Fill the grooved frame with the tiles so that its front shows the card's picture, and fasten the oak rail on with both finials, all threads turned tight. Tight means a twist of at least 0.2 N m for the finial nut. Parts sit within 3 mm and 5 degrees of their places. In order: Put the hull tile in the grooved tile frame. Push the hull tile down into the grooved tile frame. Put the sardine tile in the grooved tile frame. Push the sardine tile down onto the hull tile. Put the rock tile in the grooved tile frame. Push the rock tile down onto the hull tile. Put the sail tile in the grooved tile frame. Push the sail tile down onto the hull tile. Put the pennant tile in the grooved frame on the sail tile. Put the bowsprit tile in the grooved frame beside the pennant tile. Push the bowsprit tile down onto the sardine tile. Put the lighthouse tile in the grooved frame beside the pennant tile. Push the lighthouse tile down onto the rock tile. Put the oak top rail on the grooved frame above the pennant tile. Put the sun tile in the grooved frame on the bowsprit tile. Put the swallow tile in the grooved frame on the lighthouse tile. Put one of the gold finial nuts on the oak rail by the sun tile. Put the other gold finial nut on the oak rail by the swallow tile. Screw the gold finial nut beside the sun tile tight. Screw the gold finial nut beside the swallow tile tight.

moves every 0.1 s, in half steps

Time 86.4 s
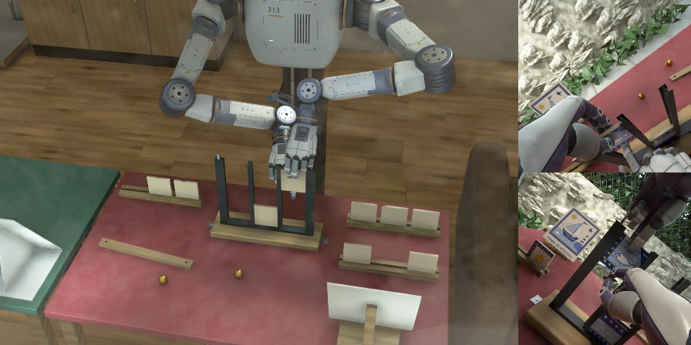C540 R511823614498587450497450413000t533578595i529609622m505541564r490537559l478537554e432768656 L514794601494600498525503597004t515463625i524444626m506444626r490457556l478459551e604727619

Lt500503500i500497500m500497500
Lt500505500i500495500m500495500
Lt500506500i500494500m500494500r500502504l500500503
Lt500504500i500496500r500501504l500501503
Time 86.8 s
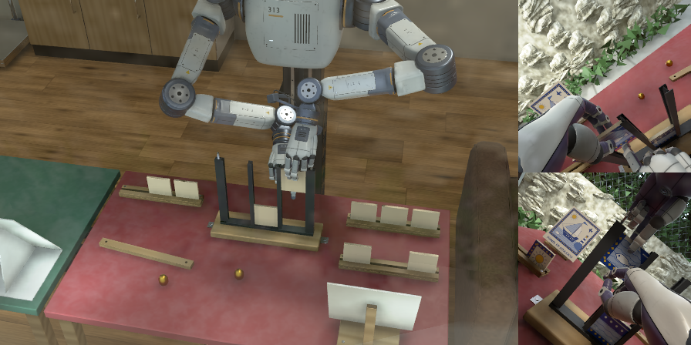C540 R511823614498587450497450413000t533578595i529609622m505541564r490537559l478537554e432768656 L514794601494600498525503597015t515468625i524438626m506439626r490458558l478459552e604727619

Ri500501499 Lr500502507l501502506
Ll500501503
Ri500502499 Lt500499500r500500504
Ri500502500 Lr500500502l500500503
Lr500500502
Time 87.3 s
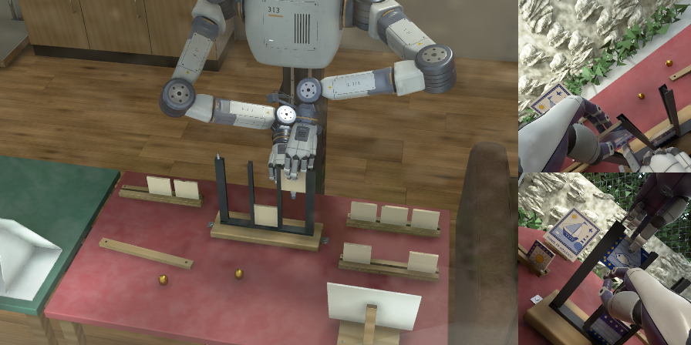C540 R511823614498587450498450413000t533578595i529610621m505541564r490537559l478537554e432768656 L514794601495600498525503597016t515469625i524438625m506437626r490459564l478460557e604727619

R500502500i499502500 L500498500l501500504
R500518500 L500482500r500501501l501501504
R500536500i500502499 L500460500l500501504
R500558500i500502499e513522510 L506432501r500500501l500501501
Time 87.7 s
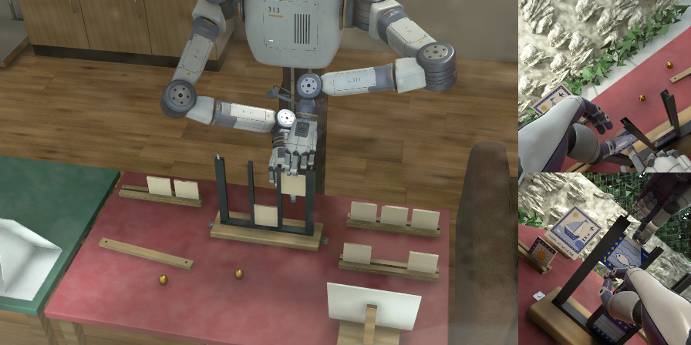C540 R511827614498587450498450413000t533578595i528611621m505541564r490537559l478537554e433770657 L514789601494600498525503597016t515468625i524438625m506437626r490460566l479461562e605725619

R500572500 L516418509l500500499
R500578500i500501499e513546530 L546432523e550458525
R501578503e511554538 L578462536501500498500e578474541
R501572503 L601500536501498498500l500500499e597496556
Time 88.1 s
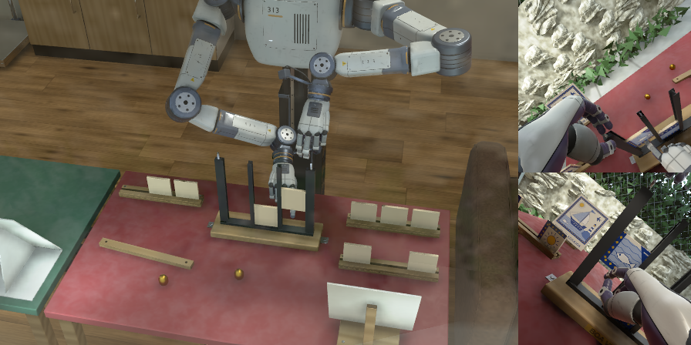C540 R510843614498587450497450413000t533578595i528611621m505541564r490537559l478537554e436778662 L524778606495600498525503597016t515468625i524438625m506437626r490460566l479461561e614718624

R503562502i501500500e513538530 L607526525501498498500
R501550503i501499500e508536534 L607548509502498497500
R499540506 L606558499
R499520506 L600560494
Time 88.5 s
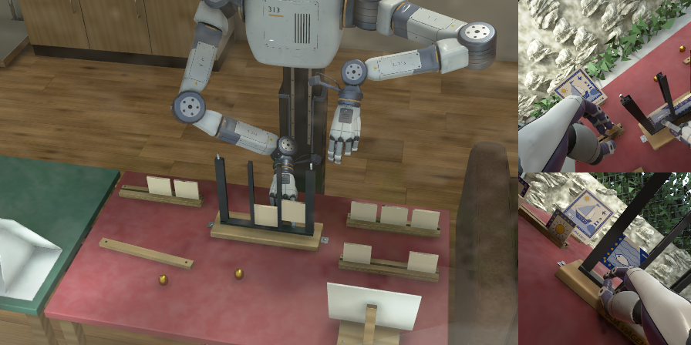C540 R511852615498587451497450413000t533578595i529609621m505541564r490537559l478537554e438785668 L546787608496600499524502597016t515468625i524438625m506437626r490460566l479461560e633722637

R502510508 L601562492501500498500
R503504511i499500500 L602562490
R503506511 L603564491501498498500
R501506510 L602562493501498498500
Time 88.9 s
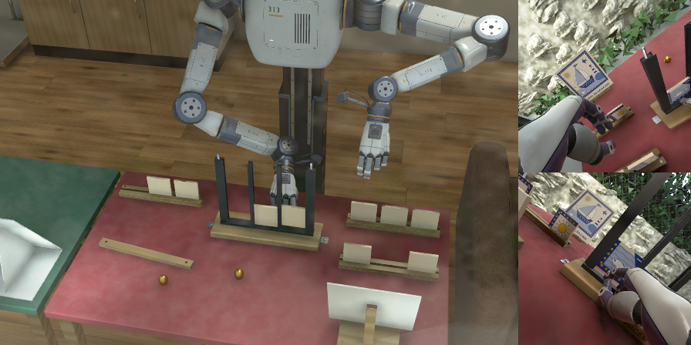C540 R511853617498587450497450413000t533578595i529609621m505541564r490537559l478537554e438786669 L566799606497600499523501597016t515468625i524438625m506437626r490460566l479461560e647727656

R500504512 L601562492
R502498517i500499501 L601562492499498497500
R504488525 L601562492
R503470536i500499501 L601562492501498498500
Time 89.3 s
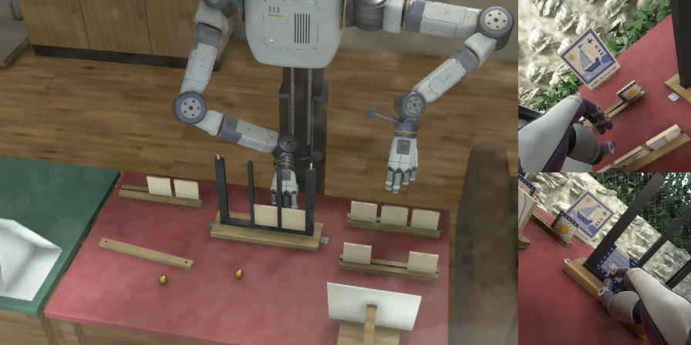C540 R512852621498587450498450413000t533578595i528609622m505541564r490537559l478537554e438787670 L585812605499600499523501597016t515468625i524438625m506437626r490460566l479461560e654728670

R492452544500504500500e477494504 L601560492
R464440540500508500500i500501500e457484504 L598558493501498498500
R434436528500510500500e439474507 L590554495
R417436518500512500500e424468513 L567542494499500497500
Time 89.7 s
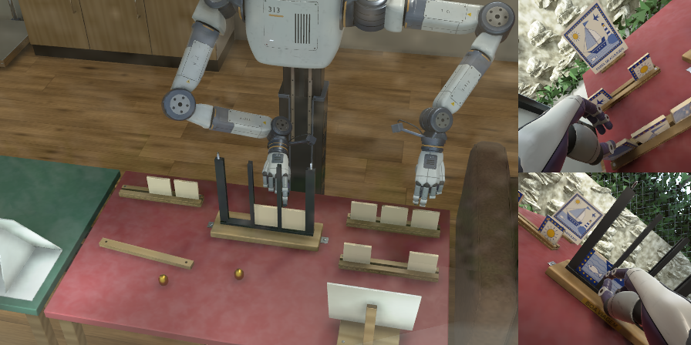C540 R503840628496587451493450413000t533578595i528610622m505541564r490537559l478537554e430784671 L604823603499600500522500598016t515468625i524438625m506437626r490460566l479461560e656728677

R412438515500512500500e425464516 L544526495
R412436515500514500500e425462520 L523514496
R412438515499514502500e427458524
R416440511499514502500e434458525 L502500501
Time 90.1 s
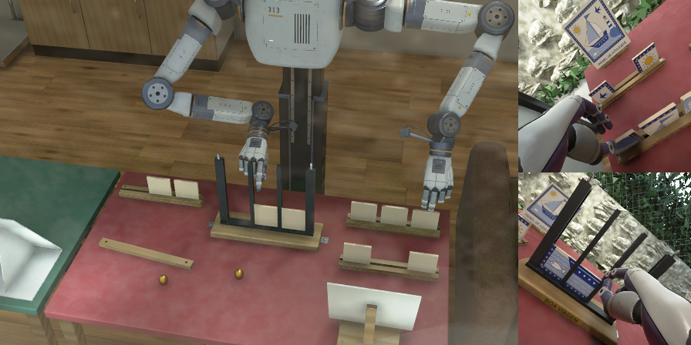C540 R486828631491587451485450415000t533578595i528610622m505541564r490537559l478537554e415776675 L608825603500600500522500598016t515468625i524438625m506437626r490460566l479461560e656728678

R423450503500512500500e439458523
R441468483500508500500e456464514
R459486466500504500500e472470505
R478500458e489480496
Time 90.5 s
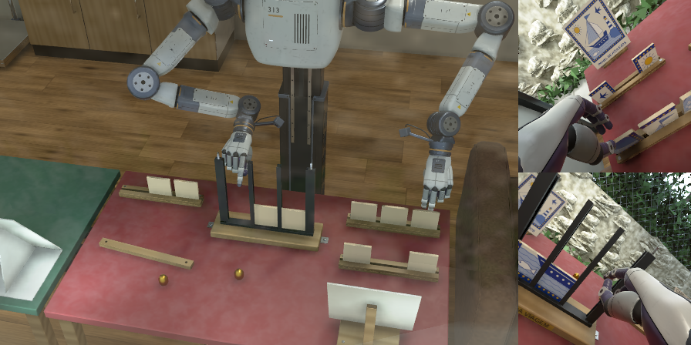C540 R475822627489587451481450415000t533578595i528610622m505541564r490537559l478537554e406769678 L608825603500600500522500598016t515468625i524438625m506437626r490460566l479461560e656728678

R487506461
R495504476
hold
hold
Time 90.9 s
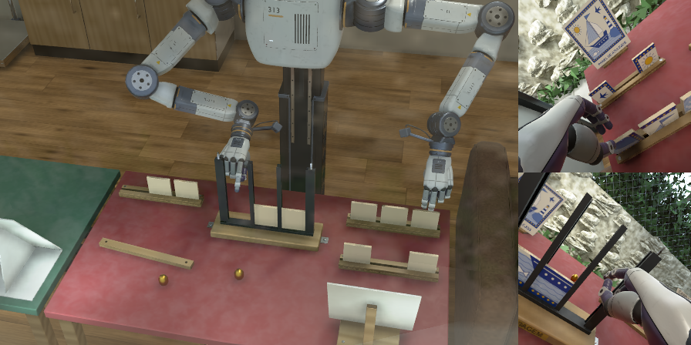C540 R474823623489587451481450415000t533578595i528610622m505541564r490537559l478537554e405767678 L608825603500600500522500598016t515468625i524438625m506437626r490460566l479461560e656728678

hold
hold
L498516499
L498530499
L498542499
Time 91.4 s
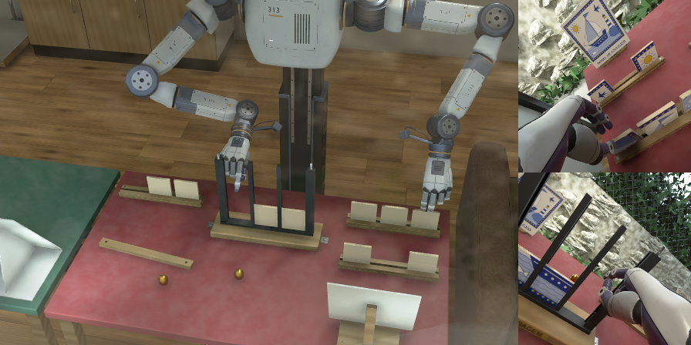C540 R474823623489587451481450415000t533578595i528610622m505541564r490537559l478537554e405767678 L608828603500600500522500598016t515468625i524438625m506437626r490460566l479461560e655728676

L498542499t500493500i500505500m500506500
L500540500
L500532500i500506500m500506500
L500518500t500493499i500506499m500506499
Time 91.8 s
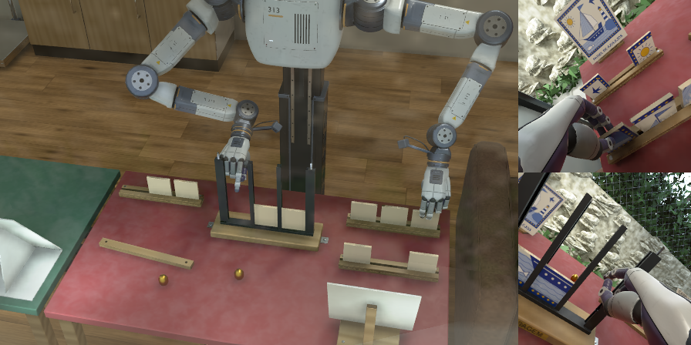C540 R474823623489587451481450415000t533578595i528610622m505541564r490537559l478537554e405767678 L608836603500600500522500598005t515463625i524442626m506442626r490460566l479461560e654730671

L500508500t500499499i500506499m500501499
Lt500495499i500501500m500502499
Lt501490497i499502499m500503498r500500498l500499498
Lt501487496i499503498m500504498r500500497l501500497
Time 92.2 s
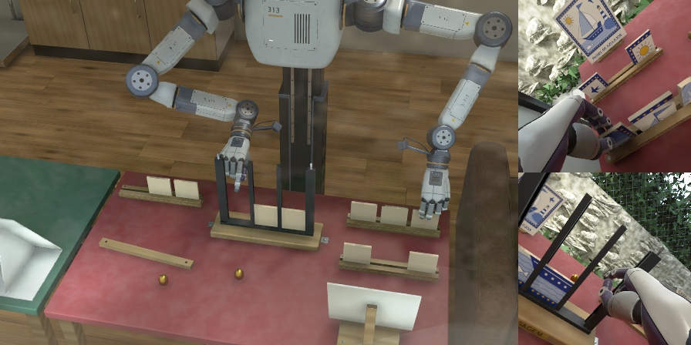C540 R474823623489587451481450415000t533578595i528610622m505541564r490537559l478537554e405767678 L608836603500600500522500598004t515463625i524444626m506444625r490460566l479461560e654731670

Ll501500497
Lt501490497i499505498m500505498r500500497l501499497
Lr500500497l501500497
Lr500500497l500500498
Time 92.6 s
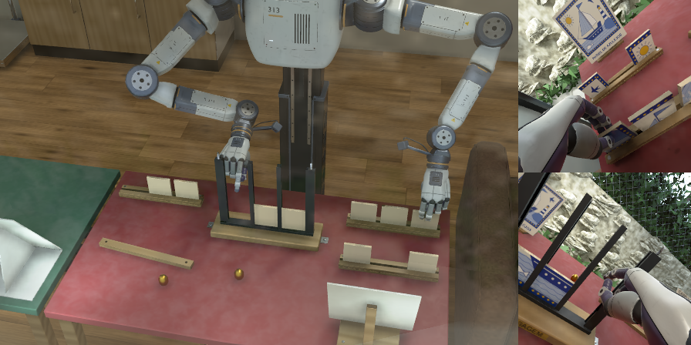C540 R474823623489587451481450415000t533578595i528610622m505541564r490537559l478537554e405767678 L608837603500600500522500598003t515461625i524443625m507443625r490460562l479460556e654731670

L500494500r500500497l500500498
L500480500
L500458500r500499497l500499498
R500500500 L500438500
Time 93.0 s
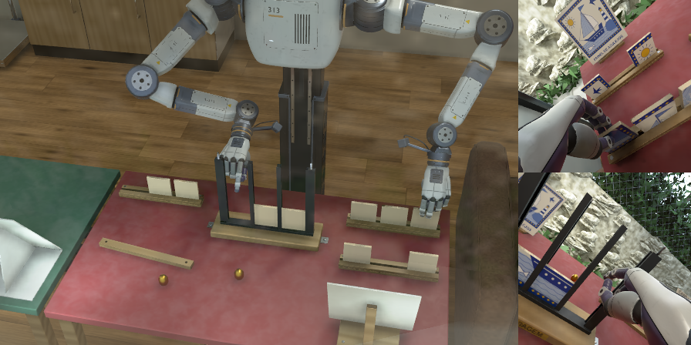C540 R474823623489587451481450415000t533578595i528610622m505541564r490537559l478537554e405767678 L608833603500600500522500598003t515461625i524443625m507443626r490460559l479460553e655729673

L496420500
L490402501r499499498l500499498
L473398503
L447406505
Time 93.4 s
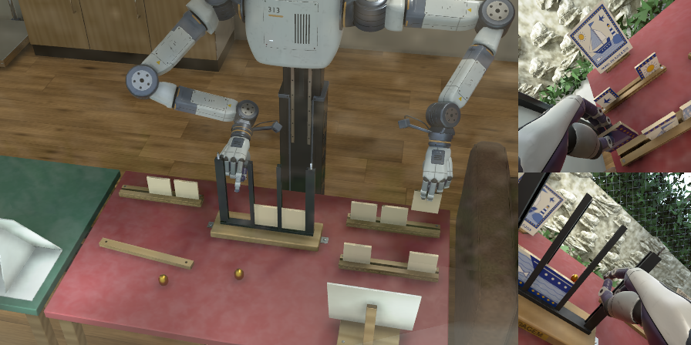C540 R474823623489587451481450415000t533578595i528610622m505541564r490537559l478537554e405767678 L606815603500600499522500598003t515461625i524443625m507443626r490459557l478459551e657726683

L421424506501500498500r500498499
L402442507
L392452509499500497500
L392456509499500497500
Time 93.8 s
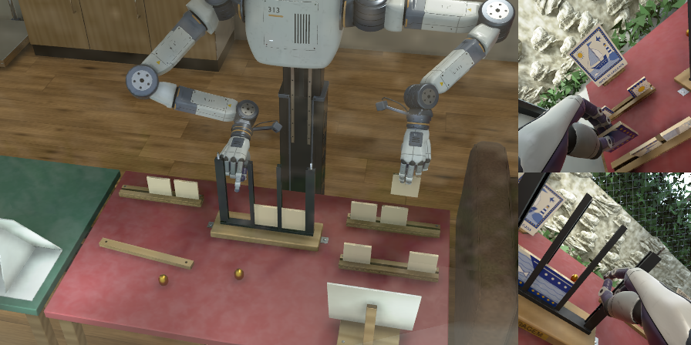C540 R474823623489587451481450415000t533578595i528610622m505541564r490537559l478537554e405767678 L588802605501600500522500598003t515461625i524443625m507443626r490457556l478459551e656727677

Re499500502 L394456510499500497500e472500411
L394456510
L395454508499500497500
L393458511
